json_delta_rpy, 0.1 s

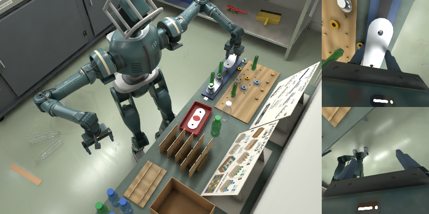R 356 -419 199, 0 0 -100, 0 -100 0, 110. L 221 560 87, -1 0 -100, -94 -34 1, 55. Base. Camera 1089 -482 1350, -52 29 -80, 56 83 -6

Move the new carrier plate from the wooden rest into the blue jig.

{"left": {"position": {"x": -0.3, "y": -0.6, "z": -5.9}, "grip": 0.43}}
